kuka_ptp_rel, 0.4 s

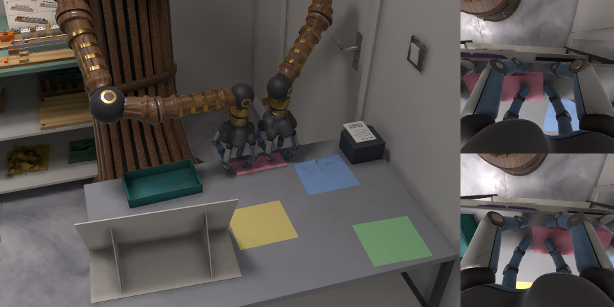R joints 12 61 -94 91 67 -90 47, 543 112 22, -12 -3 -99, 82 56 -11, 55, tips 0 -38 179, 37 0 179, 0 37 179, -37 0 179. L joints 47 88 -123 107 80 -65 8, 573 266 23, -10 7 -99, -56 82 11, 55, tips 0 38 179, 38 0 179, 0 -37 179, -37 0 179. Torso joints 349. Base. Camera 1887 -675 1296, -68 39 -62, 50 86 -1

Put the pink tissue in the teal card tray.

R: PTP_REL {A1 -0.05, A2 -0.20, A3 -0.11, A4 0.16, A5 -0.18, A6 0.01, A7 0.25}
R: GRIP(55.0)
L: PTP_REL {A1 -0.09, A2 0.34, A3 -0.74, A4 0.29, A5 -0.05, A6 0.83, A7 0.11}
L: GRIP(55.0)
